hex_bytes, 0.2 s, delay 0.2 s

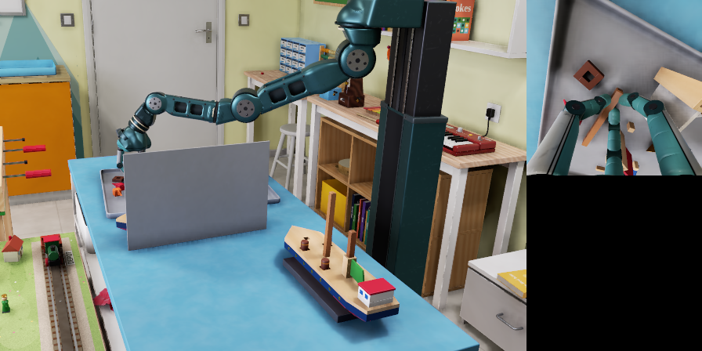R -372 602 1634, -1 100 0, 98 1 20, 15, tips 0 -14 155, 14 8 154, -14 8 154. Base. Camera 624, 1 34 94, 100 -3 0

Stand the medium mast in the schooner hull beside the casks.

8008026E7800800800FF2800800800800800800800800800800800800
